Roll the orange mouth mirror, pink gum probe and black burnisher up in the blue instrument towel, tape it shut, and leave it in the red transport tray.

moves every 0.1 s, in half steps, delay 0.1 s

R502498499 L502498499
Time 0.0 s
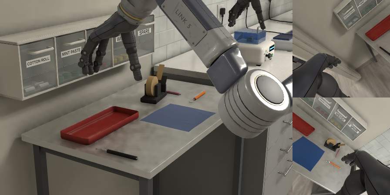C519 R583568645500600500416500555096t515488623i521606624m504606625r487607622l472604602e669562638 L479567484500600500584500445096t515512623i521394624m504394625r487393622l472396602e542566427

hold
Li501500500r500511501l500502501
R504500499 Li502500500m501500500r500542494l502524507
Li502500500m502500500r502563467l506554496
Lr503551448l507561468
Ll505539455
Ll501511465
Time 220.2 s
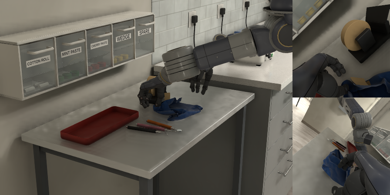C519 R547636670478593470445463425046t515517625i524576625m506580625r490540566l478539559e645590723 L499646653490599507584512446026t515474625i523433625m507432625r490459566l478461560e520582558

R493504495t500502500i500495500m500495500
R493504495t500503500m500495500
R492504496m500499500 Lt501500499
R492504496t501507498i500496499m500497499r500500498l501500499
R492506496t500502500i500499500m500499500r500500499l501500500
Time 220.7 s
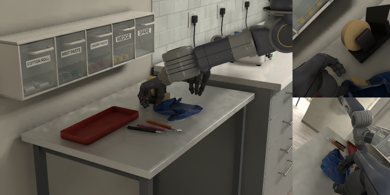C519 R545637669478593470445463426029t515525625i524567625m506569625r490540566l478539559e642591723 L499646653490599507584512446026t515474624i523433625m507432625r490459566l478461560e521582558

R490506495i500501500r500500501
R490506495r500500501
R492506494t500499500i500501500 Lt500500501
R492506496
R492506496
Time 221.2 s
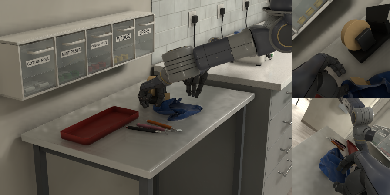C519 R542639668478593470445463426026t515527625i524567625m506568625r490540566l479539559e639592722 L499646653490599507584512446026t515474624i523433625m507432625r490459566l478461560e521582558

R490506495
R490504495e484498500
R490504495e487498500
Re492500499
hold
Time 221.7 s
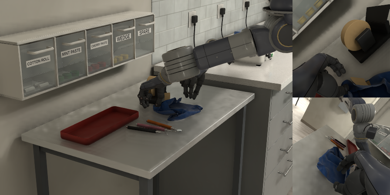C519 R539641667478593470445463426026t515526624i524567625m506568625r490540566l479539559e636593722 L499646653490599507584512446026t515474624i523433625m507432625r490459566l478461560e521582558

R502500499
hold
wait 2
R498496501502520499500t500496500i500504500m500503500
R497490503502540499500
R497488503502548499500m500503500e515444524
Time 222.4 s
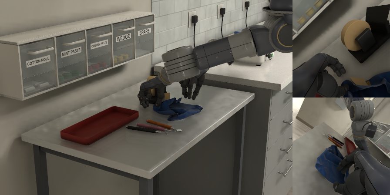C519 R538641668476593473437464431030t515524624i524569625m506569625r490540566l479539559e637592722 L499646653490599507584512446026t515474624i523433625m507432625r490459566l478461560e521582558

R496490501502546499500e486404533 Lt500500501
R496492501502534499500
R499494490499520498500e429368515
R501496486497516500500e389334489
R496492501498518501500e384342465 Le501504502
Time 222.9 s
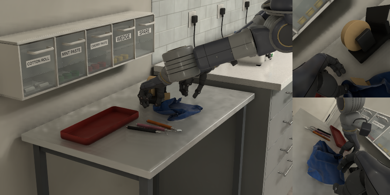C519 R538639667470594482418465454034t515522624i524571625m506571625r490540566l479539559e631566729 L500646653490599507584512446026t515473625i523433625m507432625r490459566l478461560e520582558

R492490512503522500500e413394456
R494490505502528499500e432430453 Lt501501500
R493488504503538500500e434446453 Lt500502500
R498494504503532500500e453472466 Lt500502499
hold
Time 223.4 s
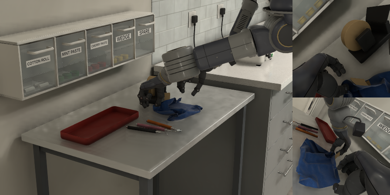C519 R536636669466594491409465477034t515522624i524571625m506571625r490540566l479539559e607537718 L499646653490599507584512446026t515473625i523433625m507432625r490459566l478461560e521582558

hold
hold
R490518513502502499500e513532518
R480534522e518554527 Lt500501501
R476536515499500498500e498546513
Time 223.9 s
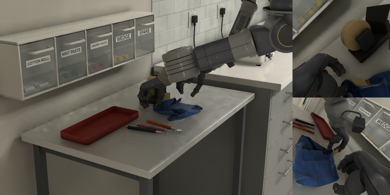C519 R534639671467594494408466480034t515522624i524571625m506571625r490540566l479539559e606538718 L499646653490599507584512446026t515473624i523433625m507432625r490459566l478461560e521582558

R477528498e479530497
R479518484e473520489
R482508479
R483500477
R485500479
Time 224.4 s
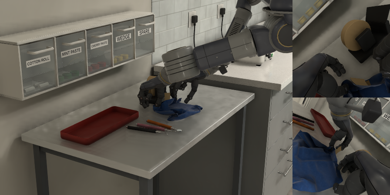C519 R528645669467594493408467480034t515522624i524571625m506571625r490540566l479539559e602546718 L499646653490599507584512446026t515473624i523433625m507432625r490459566l478461560e521582558

R491500486 Lt500502501
hold
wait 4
Rt501499500
R501500502 Lt500503500
hold
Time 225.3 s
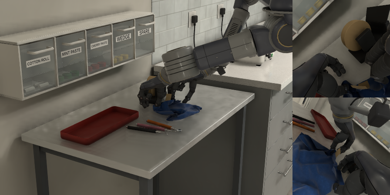C519 R527645667467594493408467480034t515523624i524571625m506571625r490540566l479539559e598545715 L499646653490599507584512446026t515473625i523433625m507432625r490459566l478461560e521582558

Rt500499501
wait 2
Rt499505500i500495500m500495500
R500502497500500503500t499506500
Ri500495500m500495500
Rt500505500i500495500m500495500
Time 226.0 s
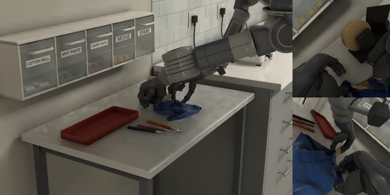C519 R527645667466594493408466480024t515528625i524567625m506567625r490540566l479539559e599546716 L499646653490599507584512446026t515474624i523433625m507432625r490459566l478461560e521582558

R502500499t500505500i500495500m500495500
Rt500505500i500495500m500495500
Rt500506500i500495500m500495500
Rt500505500i500495500m500495500
Rt500506500i500495500m500495500
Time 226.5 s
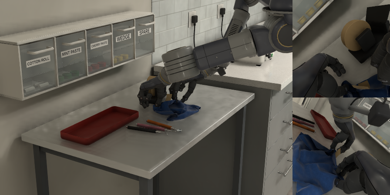C519 R527645667466594493408465480010t515535625i524560625m506560625r490540566l479539559e599546716 L499646653490599507584512446026t515474624i523433625m507432625r490459566l478461560e521582558

Rt500506500i500495500m500495500
Rt500506500i500495500m500495500
Rt500507500i500494500m500495500
Ri500494500m500495500
Rt500506499i500493499m500494500
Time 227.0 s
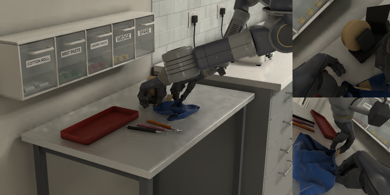C519 R527645667466594493408465480000t515541626i524553626m507554626r490540566l479539559e599546716 L499646653490599507584512446026t515474624i523433625m507432625r490459566l478461560e521582558

Rt500507498i499496499m500497499
Rt501512496i498495498m499495497r500500499
Rt501517495i497493498m499494496r500500497l500500497
Rt501519494i497492497m499492496
Rr500500497
Rr500500497l501500498
Rr500500497l501501498
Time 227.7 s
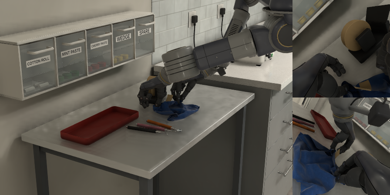C519 R527645667466594493408465480000t515541626i524552626m506553627r490540562l479539556e599546716 L499646653490599507584512446026t515474624i523433625m507432625r490459566l478461560e521582558

Ri498491497r500500497l501501498
Rr500500497l500500498
Rl500500498
Rr500501497l500500498
R500494500l500501498
R500484503
R498476504r499501499
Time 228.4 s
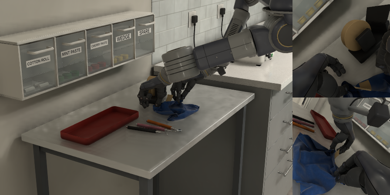C519 R527644667466594493408465480000t515541626i525551626m506553627r491541557l479541552e599546716 L499646653490599507584512446026t515474624i523433625m507432625r490459566l478461560e521582558

R497472505l500501499
R498478504r499502499 Lt499502501
hold
R500498500
hold
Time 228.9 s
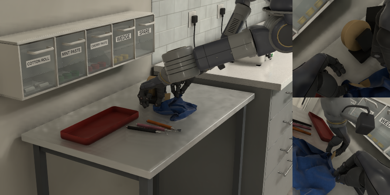C519 R526639669466594493408465480000t515541626i525551626m506553627r490543556l478542551e601541716 L499646653490599507584512446026t515473625i523433625m507432625r490459566l478461560e521582558

hold
Lt500503500
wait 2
R503498500500500497500 L500504494500502500500
R505500503502500496500 L502502490500508500500
R505500506502500496500 L501502486498516501500
R505500503500500494500 L499500483498524501500
R505500506502500493500 L498500479500528500500
